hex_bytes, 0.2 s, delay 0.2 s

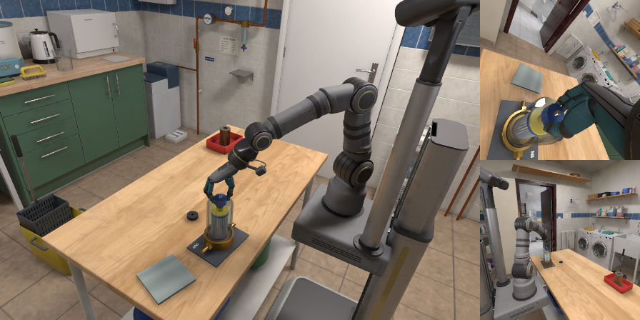R -28 560 731, -1 100 -1, -97 -1 -25, 29, tips 14 15 105, 18 57 106, 3 55 105. Base. Camera 1558, 3 50 86, 100 -6 0

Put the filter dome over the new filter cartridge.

800801812800800800D45800800800800800800800800800800800800
